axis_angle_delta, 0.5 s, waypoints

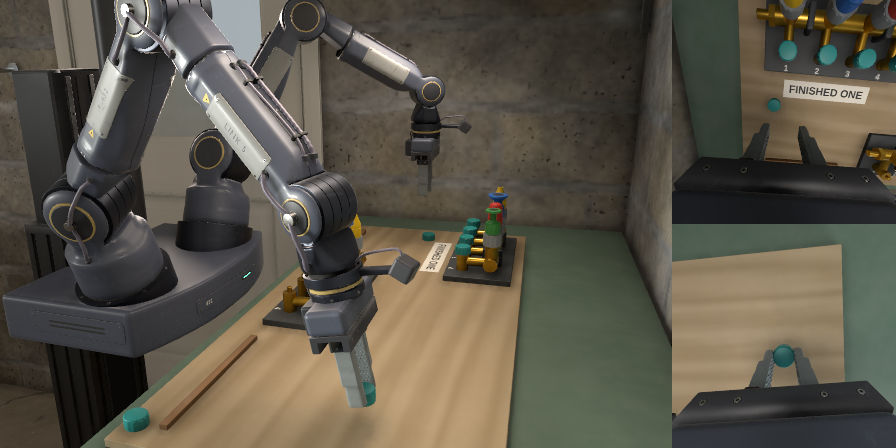R 530 -318 67, 21 0 -98, 1 -100 0, 28. L 461 429 145, 0 0 -100, 1 -100 0, 40. Base. Camera 715 -909 447, -32 91 -27, 94 33 -3

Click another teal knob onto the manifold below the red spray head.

right position: -6.1 9.6 5.8; rotation: 0.11 0.99 0.10 0.3; gripper: 0.1
left position: 0.0 0.0 0.0
base: 0.0 0.0 0.0
